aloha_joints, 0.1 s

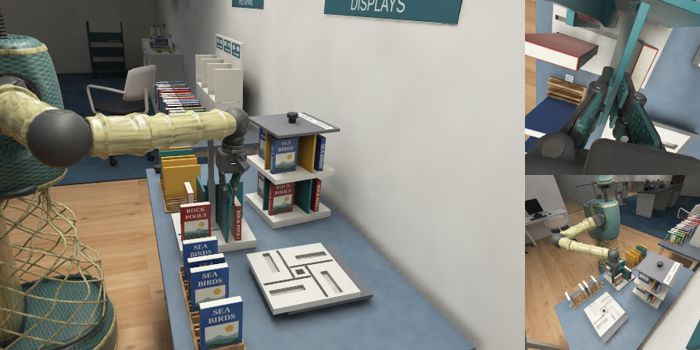R joints 111 76 64 107 -82 -85 -56, 639 -505 183, -7 6 -100, 99 -9 -7, 8. Torso joints 604. Base. Camera 275 -1562 725, 38 84 -39, 92 -40 4
[1.929, 1.333, 1.119, 1.864, -1.432, -1.479, -0.979, 0.07, 0.604, 0.000, 0.000, 0.000]

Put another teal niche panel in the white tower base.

[1.926, 1.333, 1.116, 1.863, -1.433, -1.473, -0.980, 0.00, 0.604, 0.000, 0.000, 0.000]
